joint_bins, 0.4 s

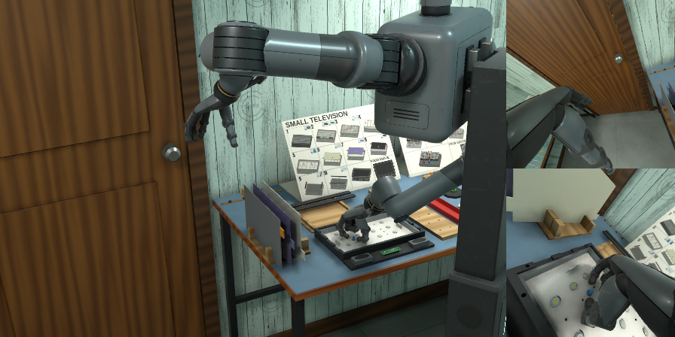R joints -27 12 -29 83 -46 -29 70, 332 -186 11, 0 1 -100, 98 -19 0, 13, tips 17 26 108, 26 67 108, 6 44 71, -13 41 63. L joints 84 86 -87 118 -116 54 -117, 530 199 437, 0 1 -100, -100 0 0, 96, tips 17 13 122, 29 -106 123, 6 -107 125, -18 -107 121. Torso joints 900. Base. Camera -432 1310 968, 56 -73 -39, -81 -59 -5

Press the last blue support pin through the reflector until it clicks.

126 130 127 133 132 126 125 29 129 130 128 128 126 128 128 128 129 128 128 129 128 128 128 128 128 128 128 255 128 128 128 128 128 128 128 128 128 128 128 128 128 128 128 128
